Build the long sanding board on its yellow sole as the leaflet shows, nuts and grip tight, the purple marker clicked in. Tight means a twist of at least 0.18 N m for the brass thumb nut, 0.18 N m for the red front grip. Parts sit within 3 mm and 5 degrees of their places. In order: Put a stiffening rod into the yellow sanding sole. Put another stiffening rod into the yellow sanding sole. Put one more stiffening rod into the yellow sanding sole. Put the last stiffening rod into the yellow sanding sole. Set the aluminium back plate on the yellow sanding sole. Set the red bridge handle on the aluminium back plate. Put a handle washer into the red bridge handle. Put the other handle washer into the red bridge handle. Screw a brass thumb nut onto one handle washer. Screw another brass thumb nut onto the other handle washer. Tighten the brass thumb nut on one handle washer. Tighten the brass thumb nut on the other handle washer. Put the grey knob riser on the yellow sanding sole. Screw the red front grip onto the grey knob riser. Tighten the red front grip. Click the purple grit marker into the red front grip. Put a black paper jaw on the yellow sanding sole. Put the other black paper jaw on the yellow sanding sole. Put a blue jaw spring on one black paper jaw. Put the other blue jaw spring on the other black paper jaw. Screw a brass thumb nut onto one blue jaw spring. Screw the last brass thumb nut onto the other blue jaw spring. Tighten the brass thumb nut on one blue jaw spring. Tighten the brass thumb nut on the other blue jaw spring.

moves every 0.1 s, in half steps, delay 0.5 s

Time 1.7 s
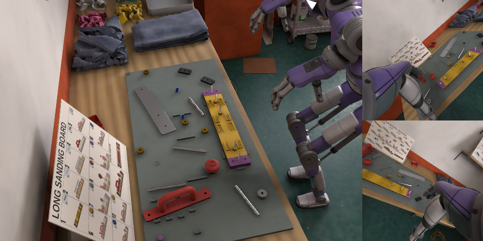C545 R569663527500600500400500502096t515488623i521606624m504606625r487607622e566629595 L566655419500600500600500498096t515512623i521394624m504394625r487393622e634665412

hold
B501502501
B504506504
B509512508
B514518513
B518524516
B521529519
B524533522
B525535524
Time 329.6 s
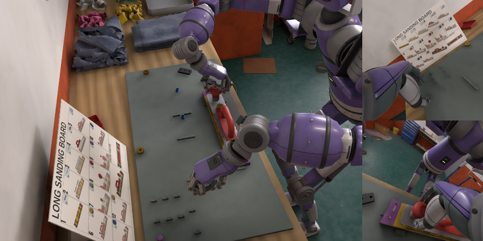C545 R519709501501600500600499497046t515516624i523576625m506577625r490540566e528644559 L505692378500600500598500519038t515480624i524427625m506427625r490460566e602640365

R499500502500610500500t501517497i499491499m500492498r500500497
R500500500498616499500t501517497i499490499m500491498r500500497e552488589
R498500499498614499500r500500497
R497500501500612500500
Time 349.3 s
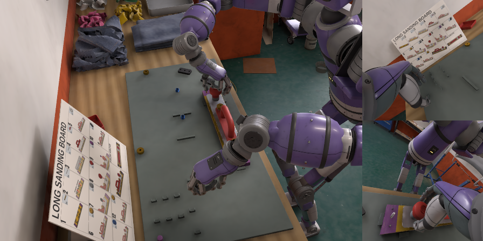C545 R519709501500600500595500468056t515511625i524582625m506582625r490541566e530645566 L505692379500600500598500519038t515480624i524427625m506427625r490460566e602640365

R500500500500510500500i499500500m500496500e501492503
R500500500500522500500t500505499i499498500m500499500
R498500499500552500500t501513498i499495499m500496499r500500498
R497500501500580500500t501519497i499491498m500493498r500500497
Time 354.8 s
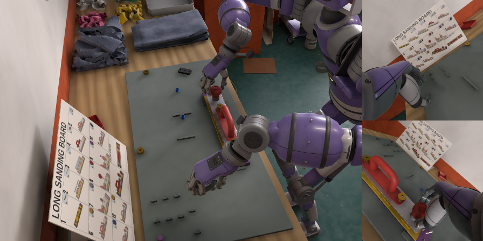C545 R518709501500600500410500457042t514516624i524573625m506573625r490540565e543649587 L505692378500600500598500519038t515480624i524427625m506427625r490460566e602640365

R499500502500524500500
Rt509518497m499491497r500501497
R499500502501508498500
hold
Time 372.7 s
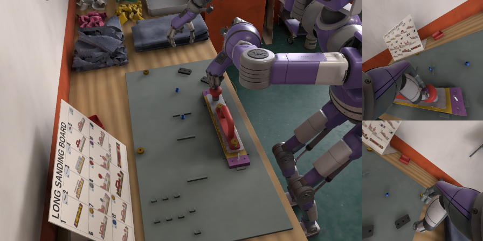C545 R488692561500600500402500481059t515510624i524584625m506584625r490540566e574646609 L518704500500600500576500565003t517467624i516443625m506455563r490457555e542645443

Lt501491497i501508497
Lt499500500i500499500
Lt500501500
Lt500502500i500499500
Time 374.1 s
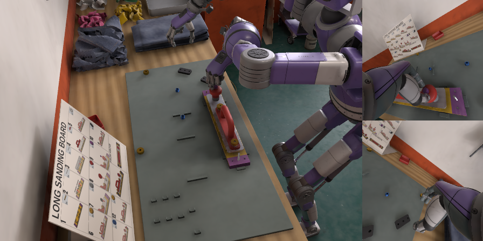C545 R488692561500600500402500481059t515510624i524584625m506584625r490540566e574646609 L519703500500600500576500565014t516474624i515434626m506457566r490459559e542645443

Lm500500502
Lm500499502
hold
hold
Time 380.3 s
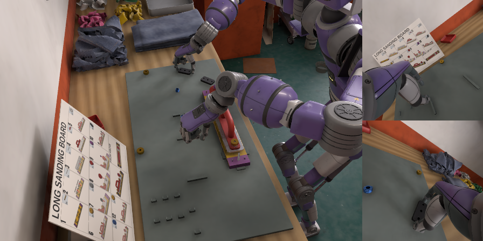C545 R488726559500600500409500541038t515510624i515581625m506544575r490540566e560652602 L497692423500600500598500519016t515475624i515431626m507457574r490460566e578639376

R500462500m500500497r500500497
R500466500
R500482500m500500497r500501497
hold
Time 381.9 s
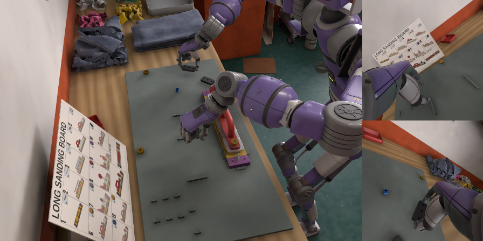C545 R494717551500600500406500535035t515512624i515580625m506545563r489543556e561651602 L497692423500600500598500519016t515475624i515431626m507457574r490460566e578639376

R534480445498472499500
R534482445498472499500
R533484447498474499500
R532486449498474499500
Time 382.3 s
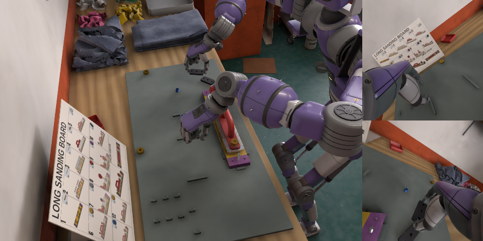C545 R502713538500600499402500519035t515512624i515580625m506545563r489543556e560650601 L497692423500600500598500519016t515475624i515431626m507457574r490460566e578639376

R527492455500476500500
R523500464500480500500
R514510478498488499500e492498494
R508518488498494499500
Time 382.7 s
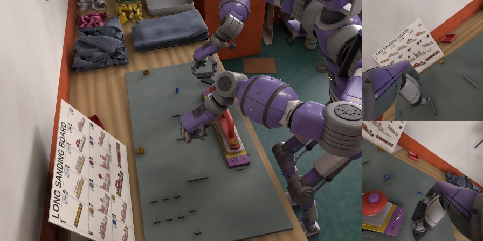C545 R510709526500600498400500499035t515512624i515580625m506545563r489543556e557649600 L497692423500600500598500519016t515475624i515431626m507457574r490460566e578639376

R502518496
hold
hold
hold
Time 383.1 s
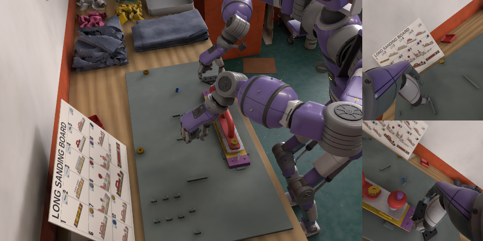C545 R515708518501600498401500484035t515512624i515580625m506545563r489543556e554649597 L497692423500600500598500519016t515475624i515431626m507457574r490460566e578639376

R500510500
R500520500501500498500
R500528500
R500532500
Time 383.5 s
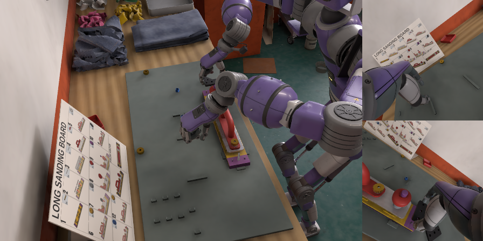C545 R516711517501600498402500482035t515512624i515580625m506545563r489543556e553650597 L497692423500600500598500519016t515475624i515431626m507457574r490460566e578639376

R500534500
R500530500
R500522500
R500516500
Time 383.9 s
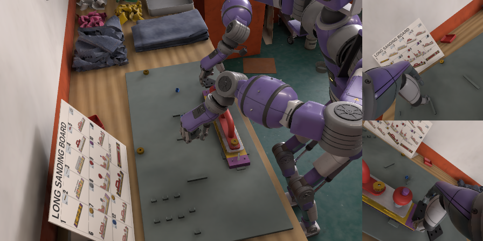C545 R516713517502600498402501482035t515512624i515580625m506545563r489543556e553651596 L497692423500600500598500519016t515475624i515431626m507457574r490460566e578639376

hold
R500504500
hold
hold
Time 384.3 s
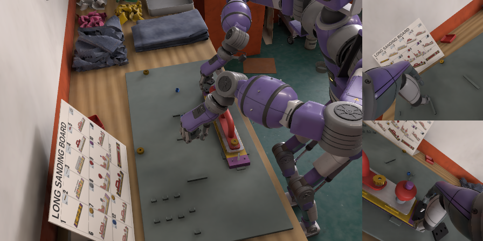C545 R516720517502600498402501482035t515512624i515580625m506545563r489543556e552653596 L497692423500600500598500519016t515475624i515431626m507457574r490460566e578639376

Rt500510499i501490499 L501500487
Rt500503500i500496500 L505500474
Rt500499500i500501500 L510500454
Rt500499500i500501500 L511500441e539500476
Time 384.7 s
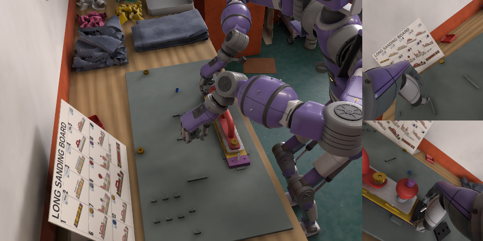C545 R516722517502600498402501482035t515512624i515580625m506545563r489543556e552655595 L497692423500600500598500519016t515475624i515431626m507457574r490460566e578639376

Rt500498500i500502500 L511500443e535498481
R500496500t500498500i500502500 L507500455
R500480500t500495500i500506500m500499502r500499502 L505500474
R500464500t500494500i500507500m500499505r500499505 L502500490
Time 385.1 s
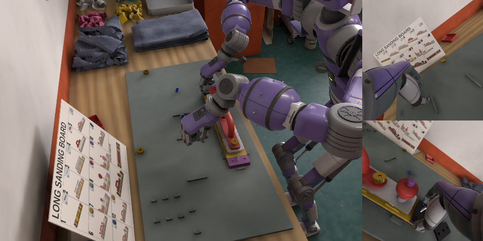C545 R516722517502600498402501482036t515511624i515580625m506545563r489543556e552655595 L498692419500600500598500519016t515475624i515431626m507457574r490460566e579639375

R501452503500502500500t500496500m500498507e504474506
R500448509500508500500m500499507r501499506
R496456527501528498500m500500506r501499505
R494472548503550499500r501499505
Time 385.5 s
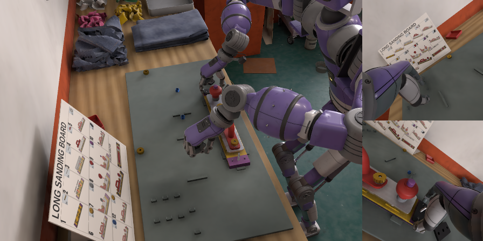C545 R516721517502600498402501482040t515509624i514583625m506545563r489543556e552655595 L500692409500600500598500519016t515475624i515431626m507457574r490460566e587639371

R493490563503566499500m500500503
R492500571502574501500
R492514571504576502500m500500501e494504495
R493524563504568502500e489502491
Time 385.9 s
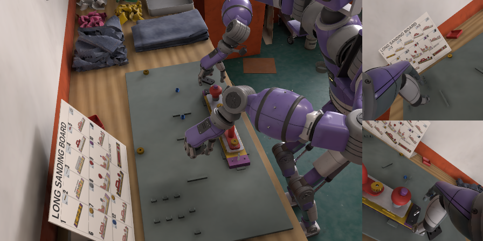C545 R516711518501600498401501487047t515504624i514589625m506543571r490541562e553650597 L500692408500600500598500519016t515475624i515431626m507457574r490460566e587640370

R495536544504548500500e489512491
R497540525503526499500e493518492
R497528512502512501500
hold
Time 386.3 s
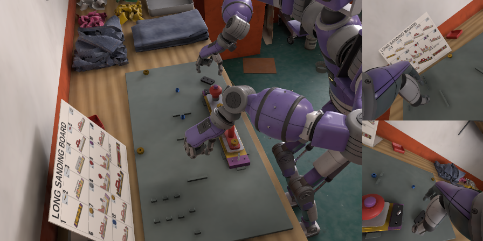C545 R514709532501600498406501534047t515504624i514589625m506543574r490540566e554650597 L500692408500600500598500519016t515475624i515431626m507457574r490460566e587640370

hold
hold
R503516499
R503534499
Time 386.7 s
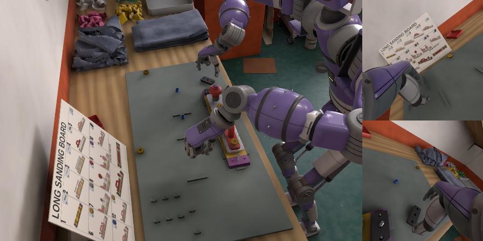C545 R513716540500600499421500561047t515504624i514589625m506543574r490540566e553652596 L500692408500600500598500519016t515475624i515431626m507457574r490460566e587639370

R502540501
R500534500
R500526500
R500516500
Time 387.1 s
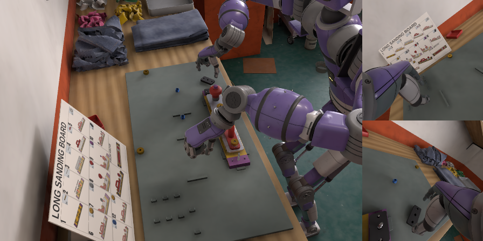C545 R513717540499600500421500561047t515504624i514589625m506543574r490540566e552652596 L500692408500600500598500519016t515475624i515431626m507457574r490460566e587640370

R502508501
hold
R500500500
hold
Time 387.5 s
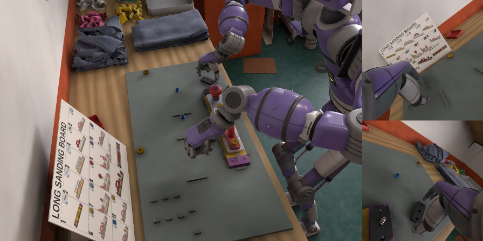C545 R513724540500600500421500561047t515504624i514589625m506543574r490540566e552656595 L500692408500600500598500519016t515475624i515431626m507457574r490460566e587640370

Rt500504500i501497500
Rt500506500i501495500
Ri500495500
Rt500505500i500494500
Rt500505500i500495500
Ri500495500
Rt500499500i500499500
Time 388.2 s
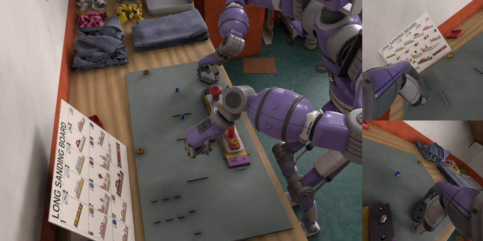C545 R513726540500600500421500561046t515505624i515589625m506543574r490540566e552656595 L500692408500600500598500519016t515475624i515431626m507457574r490460566e587640370

Rt500503500i500494500m500500499
Rt501509500i501490500m500500497r500500497
Rt501513499i501487499
Rm500500497
Rt500514498i501486498m500500497r500500497
R500500500m500500497
R500490500m500500497r500500497
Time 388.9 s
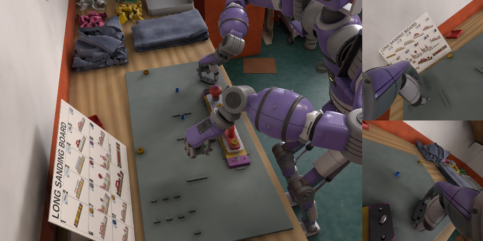C545 R513726540500600500421500561037t515511624i515582625m506543574r490540566e552656595 L500692408500600500598500519016t515475624i515431626m507457574r490460566e587640370

R500478500t501513499m500500497r500500497
R500466500
R500462500m500500497r500501497
R500474500e499482502
Re498490499
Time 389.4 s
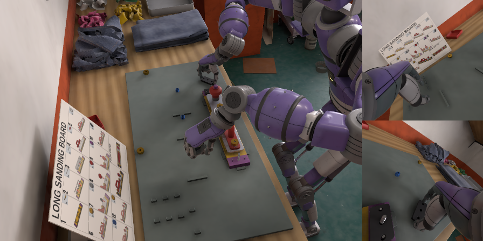C545 R513726540500600500421500561034t515513624i515581625m506543569r490540561e552656595 L500692408500600500598500519016t515475624i515431626m507457574r490460566e587640370

R500498500m500501498r499501499
hold
R500496500
R500480496
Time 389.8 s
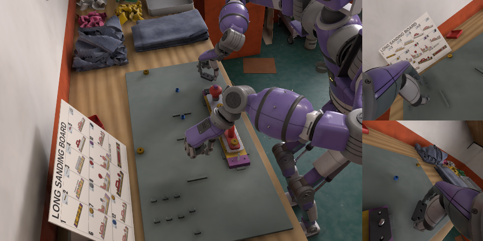C545 R513720540499600500421500561035t515512624i515580625m506544566r490541558e553654596 L500692408500600500598500519016t515475624i515431626m507457574r490460566e587640370

R501458489500498500500
R503438475500494500500
R507428457500490500500
R510434441501488498500e459474464
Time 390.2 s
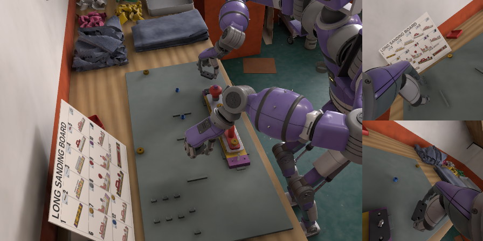C545 R513718540500600500421500561035t515512624i515580625m506544564r490542556e552653596 L500692408500600500598500519016t515475624i515431626m507457574r490460566e587639370

R511442428499484497500e452470452
R512454420498482499500e449470444
R514462416498482499500e448460435
R514470412500482500500e449438424
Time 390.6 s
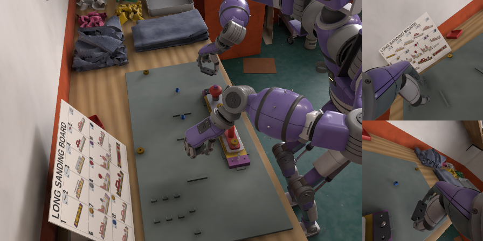C545 R514711538500600500420500560035t515512624i515580625m506545563r489542556e551651595 L500692408500600500598500519016t515475624i515431626m507457574r490460566e587639370

R514476412500482500500e456428418 Le498496499
R514480412498482499500e465444418
R515484410498480499500e468468421
R516488408498480499500e474464418
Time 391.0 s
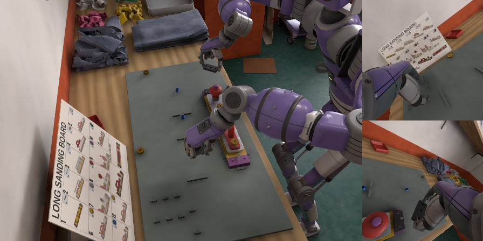C545 R516698523500600499414500551035t515512624i515580625m506545563r489542556e542645586 L500692408500600500598500519016t515475624i515431626m507457574r490460566e587640370

R514492412498480499500e481468417
R515494410498480499500e484480416
R514498412498482499500e485494423
R515502410498480499500e488502420
